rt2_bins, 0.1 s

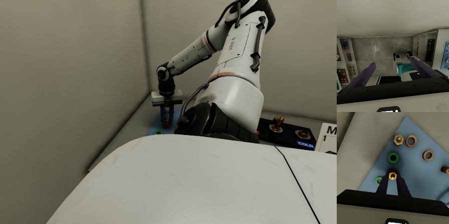R 192 -619 919, 0 0 -100, -94 -34 0, 25. L 316 199 1378, 0 0 -100, 0 -100 0, 128. Base. Head -79 37. Camera 86 -86 1390, 15 -79 -60, -98 -18 0

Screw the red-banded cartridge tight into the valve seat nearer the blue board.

0 128 128 131 128 128 128 221 128 128 128 128 128 128 0 128 128 128 128 128
